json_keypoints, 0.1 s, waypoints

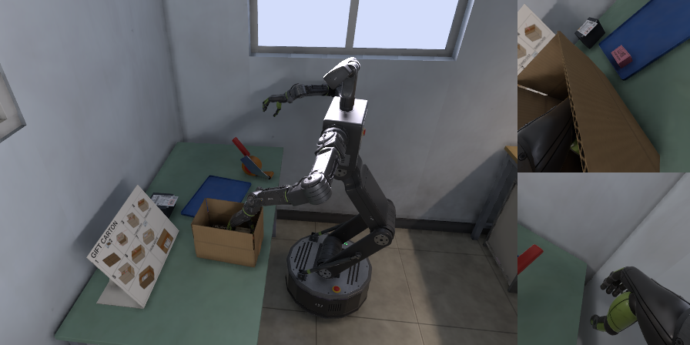R 477 -285 297, 37 1 -93, 93 0 37, 50, tips 15 14 125, 21 80 126, 4 79 125, -12 80 122, -27 81 110. L 354 472 66, -17 -2 -99, -98 -10 17, 67, tips 16 -6 125, 21 -89 125, 4 -89 125, -13 -88 121, -28 -87 109. Base. Camera -111 1527 1177, 28 -77 -57, -94 -33 -1
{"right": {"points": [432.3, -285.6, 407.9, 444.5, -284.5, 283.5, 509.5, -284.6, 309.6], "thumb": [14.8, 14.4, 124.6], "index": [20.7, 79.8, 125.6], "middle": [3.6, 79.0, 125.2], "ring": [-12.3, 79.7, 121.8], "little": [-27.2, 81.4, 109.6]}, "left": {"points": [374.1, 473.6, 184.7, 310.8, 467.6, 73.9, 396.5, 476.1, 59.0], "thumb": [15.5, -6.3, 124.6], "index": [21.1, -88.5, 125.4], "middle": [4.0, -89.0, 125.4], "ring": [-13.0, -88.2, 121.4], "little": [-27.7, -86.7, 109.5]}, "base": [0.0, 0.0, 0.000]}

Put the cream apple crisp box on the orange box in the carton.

{"right": {"points": [431.7, -286.1, 408.3, 443.2, -285.0, 283.7, 509.1, -284.5, 310.0], "thumb": [14.9, 14.4, 124.6], "index": [20.6, 80.7, 125.6], "middle": [3.8, 79.9, 125.3], "ring": [-12.4, 79.5, 121.7]}, "left": {"points": [373.7, 473.2, 180.1, 317.8, 467.9, 68.0, 389.5, 475.0, 55.7], "thumb": [15.5, -15.7, 124.7], "index": [21.0, -84.2, 125.6], "middle": [3.9, -86.9, 125.2], "ring": [-12.8, -85.6, 121.4], "little": [-27.8, -88.3, 109.3]}, "base": [0.0, 0.1, 0.000]}
